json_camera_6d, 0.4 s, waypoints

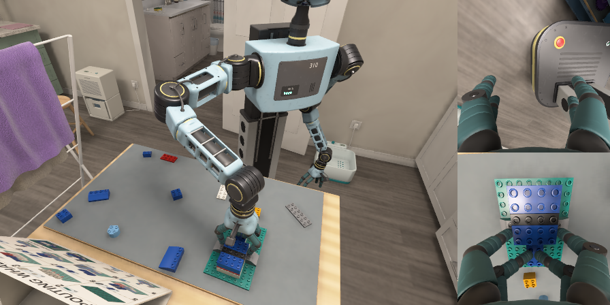R 29 243 686, -3 78 62, -93 -25 26, 64, tips 19 -38 130, 19 42 131, -19 8 124, -19 -9 124. L 471 188 1437, -19 80 57, -92 6 -39, 112, tips 19 66 131, 19 -66 131, -19 -66 131, -19 66 131. Base. Camera 1499, 3 -78 -62
{"right": {"position": [0.029, 0.243, 0.686], "rotation": [-0.358, 0.575, -0.736, -0.933, -0.246, 0.261], "gripper": 0.064, "thumb": [0.019, -0.038, 0.130], "index": [0.019, 0.042, 0.131], "middle": [-0.019, 0.008, 0.124], "ring": [-0.019, -0.009, 0.124]}, "left": {"position": [0.471, 0.188, 1.437], "rotation": [0.350, 0.594, -0.724, -0.917, 0.060, -0.394], "gripper": 0.112, "thumb": [0.019, 0.066, 0.131], "index": [0.019, -0.066, 0.131], "middle": [-0.019, -0.066, 0.131], "ring": [-0.019, 0.066, 0.131]}, "base": [0.000, 0.000, 0.000]}

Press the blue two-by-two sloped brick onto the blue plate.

{"right": {"position": [0.029, 0.238, 0.683], "rotation": [-0.351, 0.579, -0.736, -0.936, -0.241, 0.256], "gripper": 0.072, "thumb": [0.019, -0.043, 0.131], "index": [0.019, 0.044, 0.131], "middle": [-0.019, 0.041, 0.131], "ring": [-0.019, -0.041, 0.131]}, "left": {"position": [0.471, 0.188, 1.437], "rotation": [0.350, 0.593, -0.725, -0.917, 0.059, -0.394], "gripper": 0.112, "thumb": [0.019, 0.066, 0.131], "index": [0.019, -0.066, 0.131], "middle": [-0.019, -0.066, 0.131], "ring": [-0.019, 0.066, 0.131]}, "base": [0.000, 0.000, 0.000]}
